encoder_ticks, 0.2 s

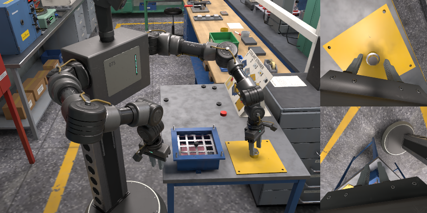R joints 101 29 -112 122 -61 0 82, 431 -153 1017, -2 17 -98, -99 -16 0, 23. L joints 88 24 -125 63 -48 7 -49, 667 303 899, 19 -1 -98, -7 -100 0, 61. Torso joints 839. Base. Camera 957 -778 1814, -53 66 -54, 79 61 -3
3195,2383,769,3436,1357,2052,2976,23,3053,2322,621,2770,1504,2124,1495,61,839,0,0,2048

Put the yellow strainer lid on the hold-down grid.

3194,2383,769,3436,1358,2052,2974,23,3040,2318,620,2758,1512,2122,1491,61,839,0,0,2048
